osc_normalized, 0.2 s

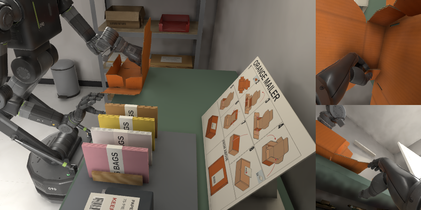R 379 -231 809, 100 0 7, -7 -9 99, 85, tips 15 -4 124, 21 95 126, 4 98 125, -13 98 122, -28 97 106. L 508 59 866, 31 50 -80, -89 46 -6, 0, tips 15 -40 122, 17 -51 123, 7 -44 62, -10 -43 56, -22 -41 51. Base. Camera 699 -1024 1370, -8 82 -56, 99 11 1

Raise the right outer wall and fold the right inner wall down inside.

[0.005, 0.066, 0.172, -0.012, -0.001, 0.140, -0.54, 0.001, 0.065, 0.007, -0.001, -0.032, 0.002, 0.000, -0.010, 0.000, 0.000, -0.018, 0.000, -0.002, -0.013, 0.004, 0.000, 0.000, 0.000, 0.000, 0.000, 0.000, 1.00, 0.000, 0.000, 0.000, 0.000, 0.000, 0.000, 0.000, 0.000, 0.000, 0.000, 0.000, 0.000, 0.000, 0.000, 0.000, 0.000, 0.000, 0.000]
